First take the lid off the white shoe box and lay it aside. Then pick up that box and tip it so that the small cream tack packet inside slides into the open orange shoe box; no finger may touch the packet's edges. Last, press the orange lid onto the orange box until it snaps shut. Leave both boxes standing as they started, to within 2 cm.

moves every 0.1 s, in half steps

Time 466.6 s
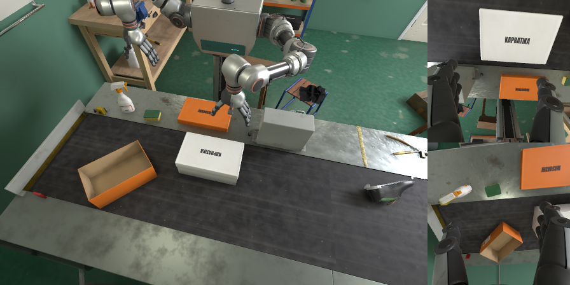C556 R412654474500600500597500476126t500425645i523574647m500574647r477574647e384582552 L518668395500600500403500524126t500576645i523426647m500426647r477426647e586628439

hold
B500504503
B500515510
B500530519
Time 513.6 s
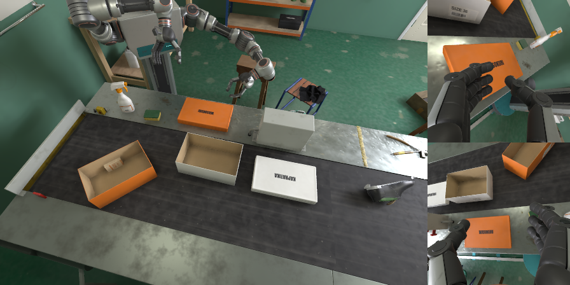C556 R445661479503579438404519519101t500440646i523558647m500558647r477558647e366606480 L525715481420554472442445560019t500519645i523482647m500482647r477482647e550693578

R540582542495492503500 L531542478
R532596532496494501500i500501500m500501500r500501500 L525532481
R525600528496494501500 L518524485
R521602527498494502500t500499500i500501500m500501500r500501500 L515520487
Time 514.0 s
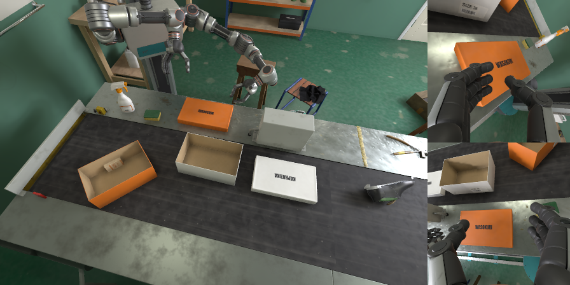C556 R451682486504576436403518514102t500439646i523559647m500559647r477559647e380612481 L530722477420554472442445560019t500519645i523482647m500482647r477482647e547695572

R520602523498494502500 L514518491
R517604518 L514518491
R515604516498496500500 L512516490
R513604515t500499500i500501500m500501500r500501500 L510514492
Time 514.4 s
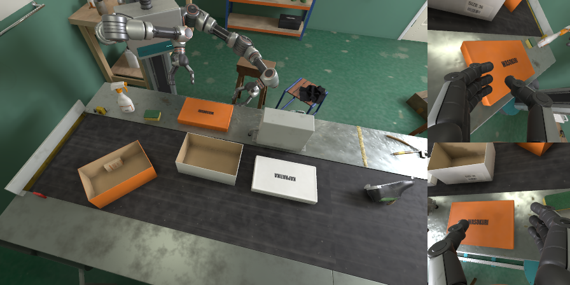C556 R455705490506575434402517511103t500439646i523559647m500559647r477559647e392622481 L533726475421554472442445560019t500519645i523482647m500482647r477482647e545695568

R511602515500496500500 L508512493
R512598513500496502500 L507512495
R510584510e543546511 L507510495
R508568510498498500500 L507508495
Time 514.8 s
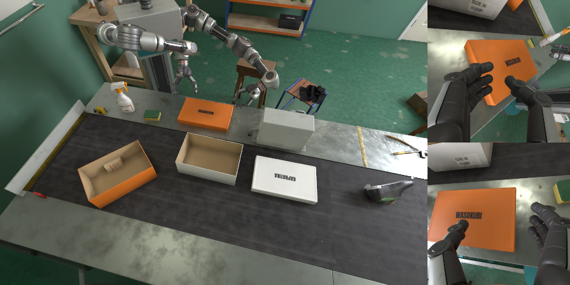C556 R457725492506575434402516509105t500438646i523560647m500560647r477560647e403634483 L535728474421554472442445560019t500519645i523482647m500482647r477482647e544696565

R503538505
hold
hold
hold
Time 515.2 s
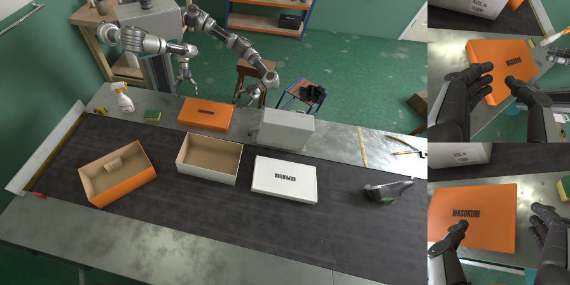C556 R458728493507575434402517509105t500438646i523560647m500560647r477560647e405637483 L535728474421554472441446560019t500519645i523482647m500482647r477482647e544696565

R504524501 L496524501
R508550500 L493550503
R511564498e519554498 L491568502
R511568496e511572488 L489570504498502500500
